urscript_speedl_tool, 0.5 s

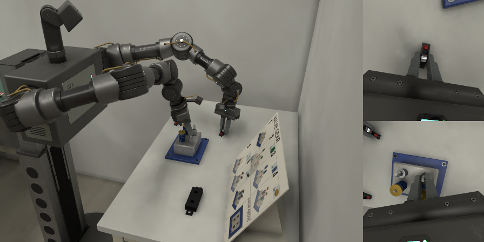R 35 714 1149, 34 94 3, 8 1 -100, 10. L 200 810 1314, -11 98 -13, -75 0 66, 16. Base. Camera 830, 0 50 87, 100 0 0

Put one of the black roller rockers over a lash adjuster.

speedl(in_tool([-0.006, 0.000, 0.015, 0.00, 0.00, 0.00]), a=5) # right
rq_move(254) # right
speedl(in_tool([0.000, 0.000, 0.000, 0.00, 0.00, 0.00]), a=5) # left
rq_move(255) # left
set_base([0.000, 0.000, 0.000])
